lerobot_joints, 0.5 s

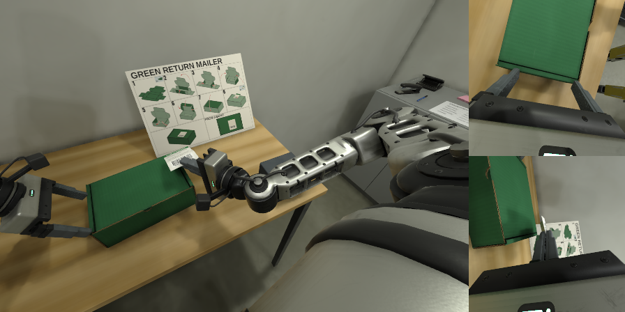R joints 45 62 -90 133 -41 -54 11, 435 -139 1005, 92 35 -16, 16 4 99, 0. L joints 52 32 -49 83 80 -86 -56, 496 115 941, -3 -48 -87, -100 5 1, 104. Torso joints 475. Base. Head -36 45. Camera 104 -48 1351, 57 -42 -71, -59 -81 0
{"right_j1.pos": 45.3, "right_j2.pos": 62.4, "right_j3.pos": -89.6, "right_j4.pos": 132.7, "right_j5.pos": -41.0, "right_j6.pos": -53.5, "right_j7.pos": 11.1, "right_grip.pos": 0, "left_j1.pos": 51.5, "left_j2.pos": 32.1, "left_j3.pos": -49.0, "left_j4.pos": 82.8, "left_j5.pos": 80.0, "left_j6.pos": -85.6, "left_j7.pos": -55.6, "left_grip.pos": 95, "t1.pos": 475.0, "forward.pos": 0.0, "left.pos": 0.0, "turn_left.pos": 0.0, "pan.pos": -36.0, "tilt.pos": 45.0}

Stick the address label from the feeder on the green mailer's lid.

{"right_j1.pos": 49.1, "right_j2.pos": 40.6, "right_j3.pos": -88.5, "right_j4.pos": 127.7, "right_j5.pos": -29.4, "right_j6.pos": -65.3, "right_j7.pos": 1.2, "right_grip.pos": 0, "left_j1.pos": 50.8, "left_j2.pos": 32.0, "left_j3.pos": -49.7, "left_j4.pos": 82.9, "left_j5.pos": 78.3, "left_j6.pos": -84.4, "left_j7.pos": -55.6, "left_grip.pos": 95, "t1.pos": 474.9, "forward.pos": 0.1, "left.pos": 0.0, "turn_left.pos": 0.0, "pan.pos": -36.0, "tilt.pos": 45.0}
